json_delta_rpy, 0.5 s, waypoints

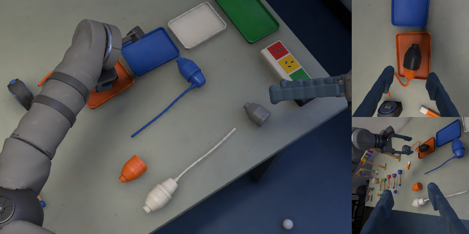R 506 -44 294, 28 83 -47, 43 -55 -71, 62. L 702 307 130, 30 7 -95, -93 -21 -31, 59. Camera 164 247 1118, 37 -9 -93, -19 -98 2

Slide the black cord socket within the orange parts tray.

{"right": {"rotation": {"roll": -0.1, "pitch": 0.1, "yaw": 0.0}}, "left": {"position": {"x": -9.1, "y": -1.4, "z": 23.2}, "rotation": {"roll": -0.1, "pitch": 0.5, "yaw": 0.0}}}
